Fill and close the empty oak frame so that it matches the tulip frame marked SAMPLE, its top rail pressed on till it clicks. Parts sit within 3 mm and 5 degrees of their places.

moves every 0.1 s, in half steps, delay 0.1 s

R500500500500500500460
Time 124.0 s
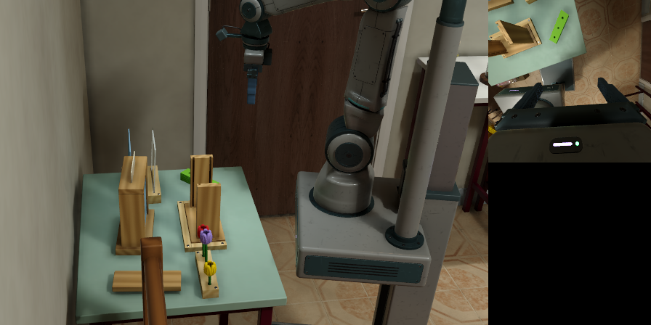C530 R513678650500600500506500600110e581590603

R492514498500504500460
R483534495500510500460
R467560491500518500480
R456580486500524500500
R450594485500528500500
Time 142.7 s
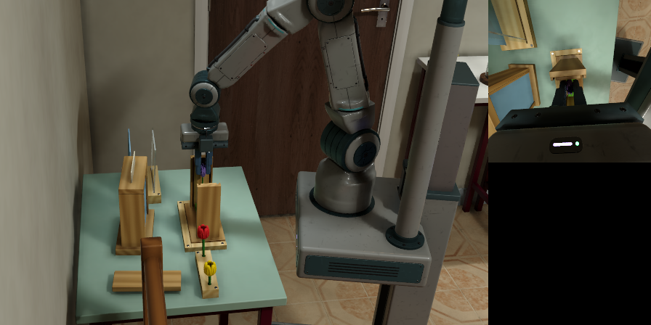C530 R484713603499600506598500517013e547593593

R501504502
R501490502
R503478503
R504468501
R510472501
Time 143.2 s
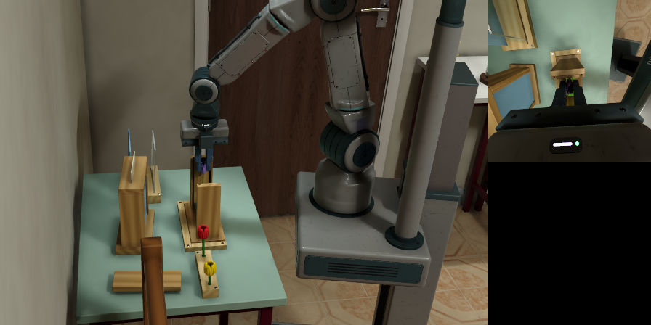C530 R484710603500600506598499517013e549593594

R516486502
R514496504
hold
hold
hold
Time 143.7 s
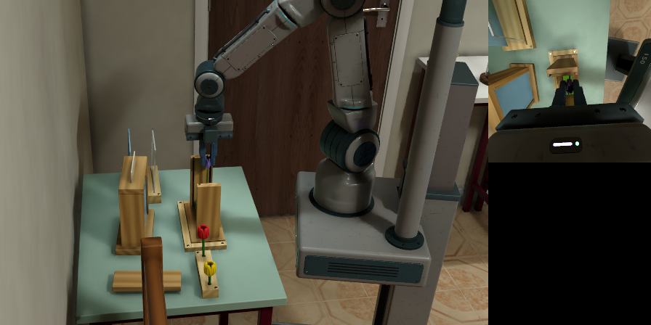C530 R486707604500600506598499518013e554592596

R494502492
R488506484
R487510486
R492514492
R499514498
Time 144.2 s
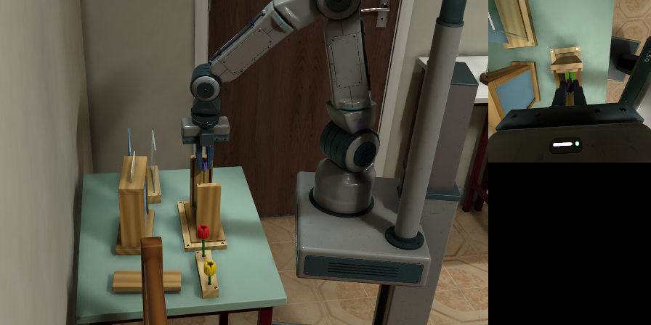C530 R484708602500600506598499518013e552592594

R500516500
R499518504496500501500
R500520508492500500500
R499520510490500499500
R500518508491500502500
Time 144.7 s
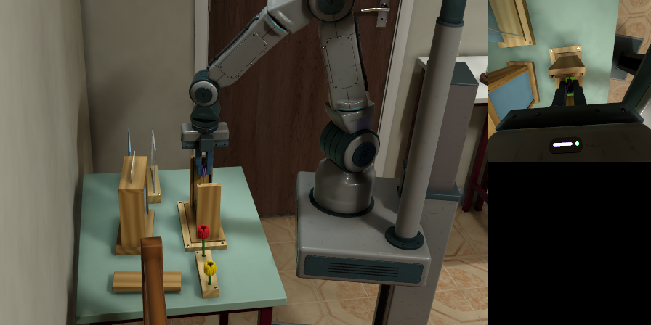C530 R484713602500600503598500518013e548593593

hold
R501502502498500499500
R500500500
hold
R500500500500500500520
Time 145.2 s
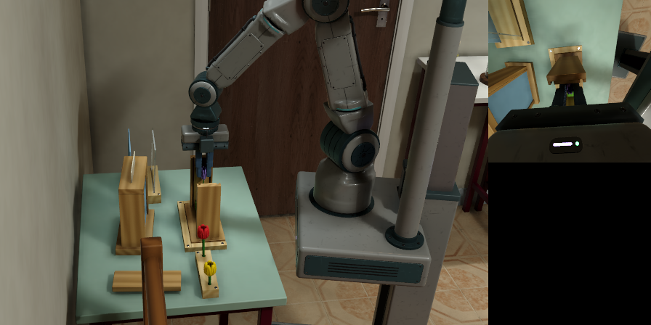C530 R484715603500600499598500518013e546594594

hold
hold
hold
hold
R496500499
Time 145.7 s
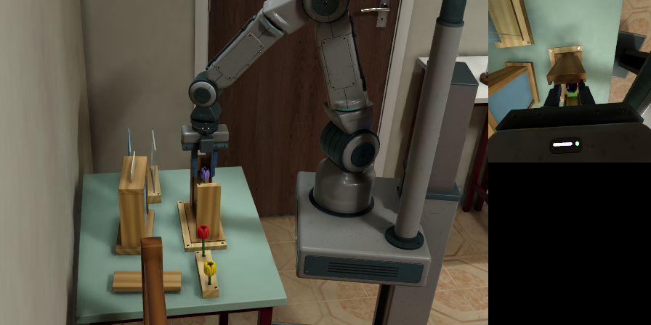C530 R484715603500600499598501518033e546594594

R492500498
R490500497
R492500500500500500511
hold
hold
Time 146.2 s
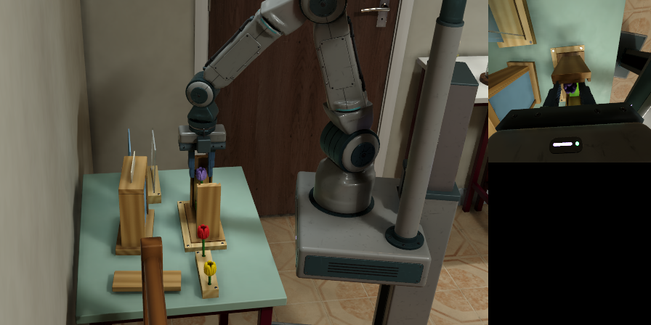C530 R482715603500600499598501518044e545594593

hold
R500496500
R500478500
R501452498
R503426488
R505416472500500500504
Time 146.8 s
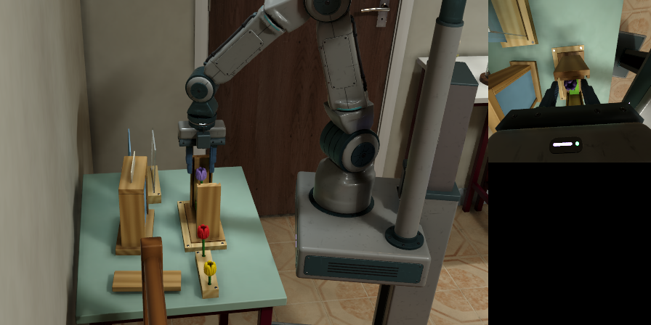C530 R482710603500600499598501517044e548593594

R507436442
R511468414
R513498398
R513514396
R513522396
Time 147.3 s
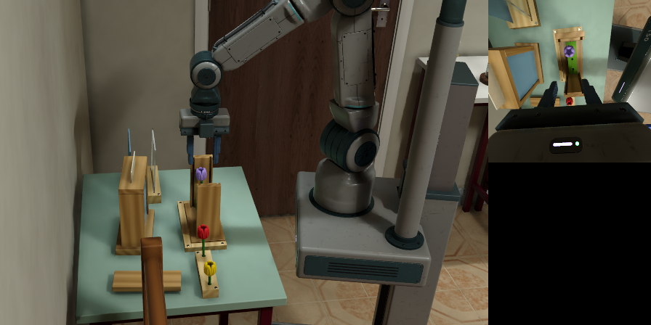C530 R485697586499600500598501518048e559591597

R513524396
R513524396
R513524396
R513522396e480510449
R513522396500498500500e480514445
